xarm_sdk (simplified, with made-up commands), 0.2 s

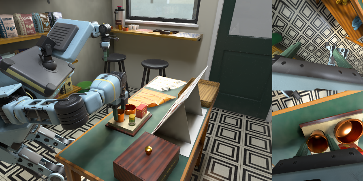R 528 -104 59, 0 0 -100, 50 87 0, 56. L 391 453 214, 0 0 -100, 0 -100 0, 110. Base. Camera 611 -925 606, 0 90 -44, 100 0 1
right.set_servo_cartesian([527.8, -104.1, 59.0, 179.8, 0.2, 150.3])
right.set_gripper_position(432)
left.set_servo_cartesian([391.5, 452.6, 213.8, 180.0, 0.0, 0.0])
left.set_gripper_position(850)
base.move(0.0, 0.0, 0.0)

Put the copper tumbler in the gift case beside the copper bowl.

right.set_servo_cartesian([527.8, -104.1, 59.3, 179.8, 0.2, 150.3])
right.set_gripper_position(564)
left.set_servo_cartesian([391.4, 452.6, 213.9, 180.0, 0.0, 0.0])
base.move(0.0, 0.1, 0.0)
